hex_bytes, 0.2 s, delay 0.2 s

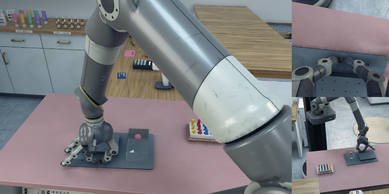R -161 667 605, 0 100 0, -100 0 -2, 13, tips 0 -19 175, 30 122 159, 0 18 178, -30 124 157. Base. Camera 697, 1 55 84, 100 -1 0

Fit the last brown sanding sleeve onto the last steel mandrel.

800800800800800800FBE8008217FF8008008008007E7801800800800800800800
